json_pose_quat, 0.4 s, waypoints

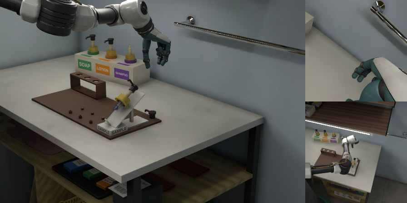R 420 -660 975, -1 1 -100, 87 -49 -1, 45, tips 14 17 125, 24 77 125, 6 77 125, -10 40 66, -22 39 59. Base. Camera -1196 -1180 1469, 89 29 -35, 31 -95 0
{"arm": {"position": [0.420, -0.660, 0.975], "rotation": [0.006, -0.863, -0.505, 0.003], "gripper": 0.045, "thumb": [0.014, 0.017, 0.125], "index": [0.024, 0.077, 0.125], "middle": [0.006, 0.077, 0.125], "ring": [-0.010, 0.040, 0.066], "little": [-0.022, 0.039, 0.059]}, "base": [0.000, 0.000, 0.000]}

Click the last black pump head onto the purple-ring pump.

{"arm": {"position": [0.420, -0.659, 0.975], "thumb": [0.015, 0.017, 0.125], "index": [0.024, 0.076, 0.125], "little": [-0.021, 0.039, 0.058]}, "base": [0.000, 0.000, -0.103]}
